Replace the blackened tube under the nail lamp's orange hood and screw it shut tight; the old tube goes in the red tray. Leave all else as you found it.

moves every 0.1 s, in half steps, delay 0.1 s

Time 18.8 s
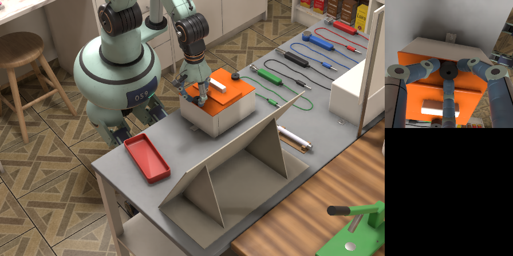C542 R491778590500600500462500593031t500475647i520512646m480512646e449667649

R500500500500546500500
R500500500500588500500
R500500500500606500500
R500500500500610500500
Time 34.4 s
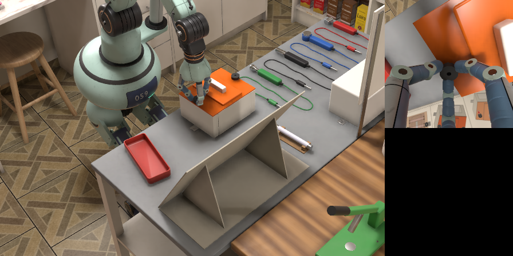C542 R490778590500600500599500483021t500482646i515509645m483509645e448667649

R503498501500402500500
R503498501500400500500
R501496502498400501500i484490491m520493490
R501496502498400501500
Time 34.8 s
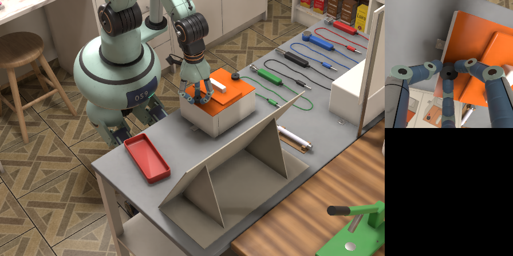C542 R490777590500600500584500555021t500481646i515509645m483508645e448667649

R501496502500398500500
R501496502500400500500
R502496503498400501500
R502494503498402501500
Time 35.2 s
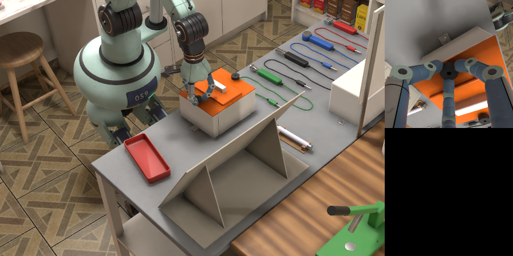C542 R490777590500600500515500599021t500481646i516508646m484509645e448667649

R501494502501406502500
R501498502501440502500i481493490m517490490
hold
Rt500512495i482496492m512489492
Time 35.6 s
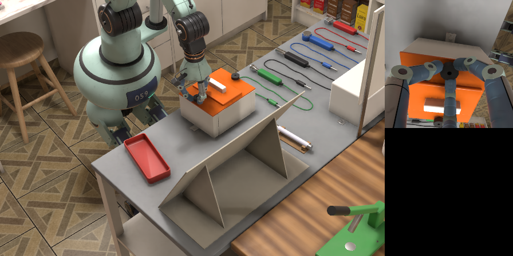C542 R491777590500600500462500593021t500482645i518506646m486511645e448667649

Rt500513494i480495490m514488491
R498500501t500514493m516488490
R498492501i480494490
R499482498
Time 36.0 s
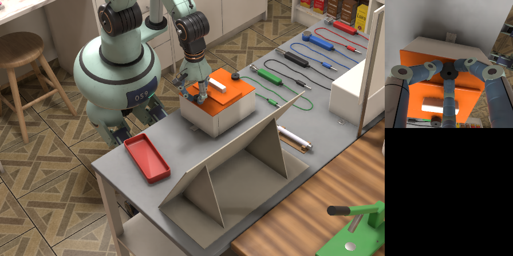C542 R490776590500600500461500592021t500481646i517508646m484509645e448666650

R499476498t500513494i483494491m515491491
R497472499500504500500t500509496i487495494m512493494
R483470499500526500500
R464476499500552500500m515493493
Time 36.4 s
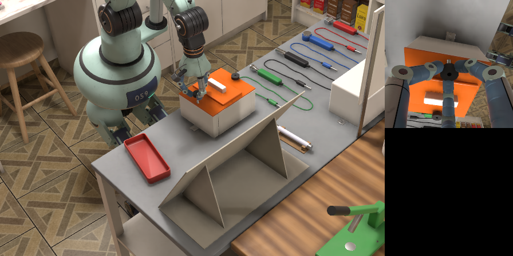C542 R490772590500600500462500593021t500483645i515509645m482509646e447666651

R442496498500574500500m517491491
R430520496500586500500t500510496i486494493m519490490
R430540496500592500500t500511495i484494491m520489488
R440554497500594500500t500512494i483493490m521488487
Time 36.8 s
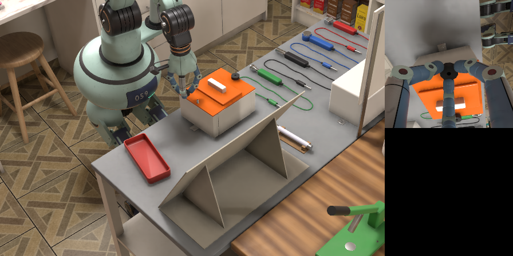C542 R479771589500600500512500599021t500483645i515508645m482510646e443664655

R452564499500594500500i483493491
R464574499500592500500i483494491m521489488
R476580499500590500500
R483582499500582500500
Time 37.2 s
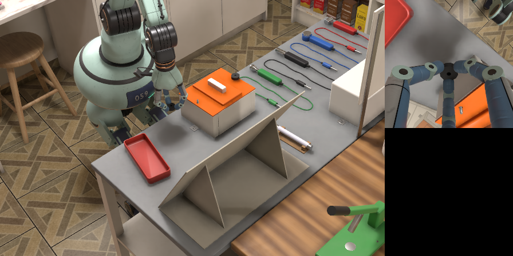C542 R467787589500600500579500562020t500483645i515508645m482510646e445666648

R490568499500554500500
R496550500498526501500
R499534503498510501500
R500522500t500507497i489497496m514493493
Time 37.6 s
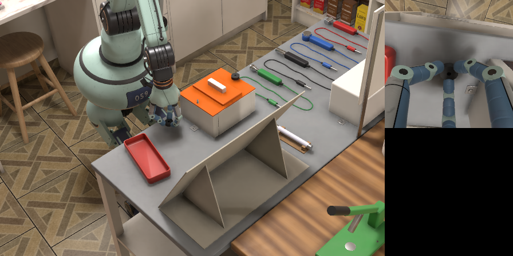C542 R466800589500600500595500531020t500483645i515508645m482510646e448670640

R499510498t500502499i496499499m505497498
R500504500t500499500i501500500m499500500
Rt500497500i502501500m497501500
Rt500495500i504502500m496502500
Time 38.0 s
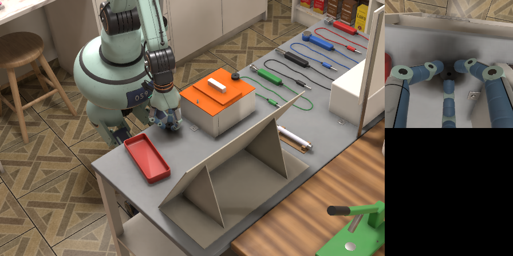C542 R466802588500600500595500530023t500482645i516509645m481511646e448671639

Rt500492501i507505501m494504500
Rt500493501i507505501m496503500
hold
hold
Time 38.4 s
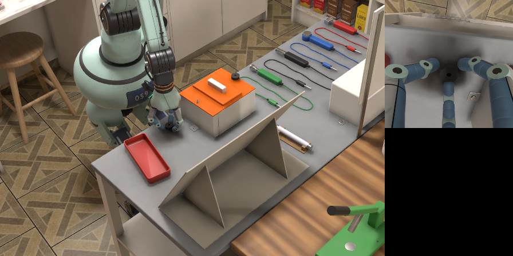C542 R466802588500600500595500530036t500475646i522512646m476514646e448671639

hold
R500476500t500499500
R500450500500504500500t500497500i502501500m499501500
R502430503500522500500
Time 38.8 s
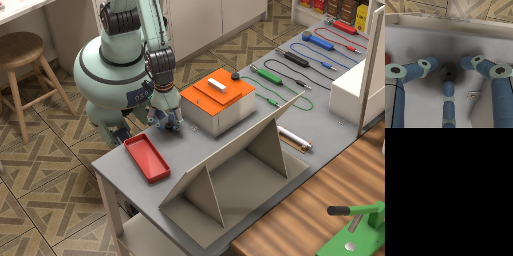C542 R466799588500600500595500530040t500472646i524514646m475514646e447669643

R506418506502546499500
R509416511502572499500
R513420513500590500500
R518428517500598500500
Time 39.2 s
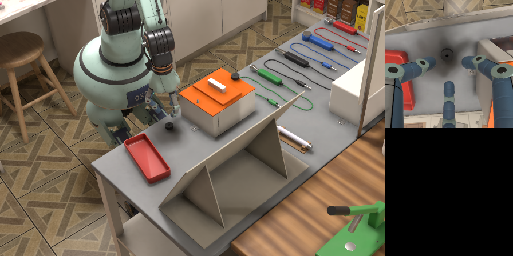C542 R467784590500600500600500498044t500470646i526515646m475515646e443665652

R523438521501598497500
R531450528501598497500
R539466537502600499500
R548482548502600499500
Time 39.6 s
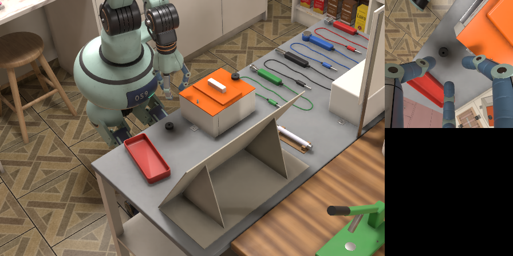C542 R472770594500600499573499431044t500470646i526515646m475515646e439662662

R556492553501600497500
R560498552501600497500
R564500547501600497500
R570500542502602496500
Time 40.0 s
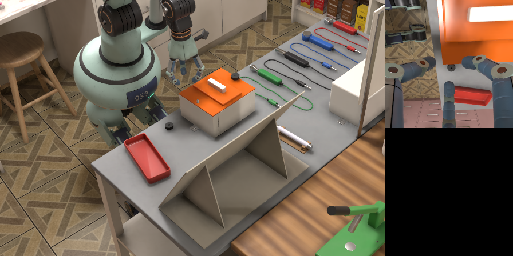C542 R485767607499600499497499400044t500470646i526515646m475515646e437661665

R573502535502600496500
R575502527502600499500
R578500520502600499500
R580500516501600497500
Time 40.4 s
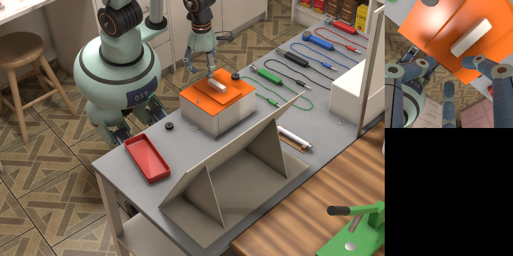C542 R500767614499600500430499429044t500470646i526515646m475515646e442663660

R582502515501600497500
R578506513501600497500
R570514511501596497500
R542530507501574497500
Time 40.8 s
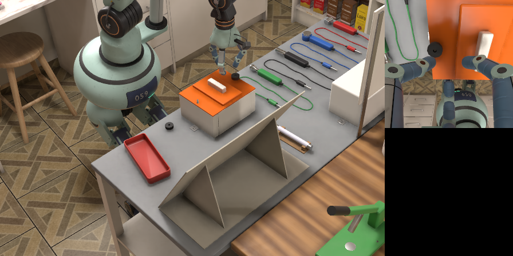C542 R516768616499600500401499487044t500470646i526515646m475515646e450665656

R518544503501550497500
R504544500499526498500
R502538499
R500522500
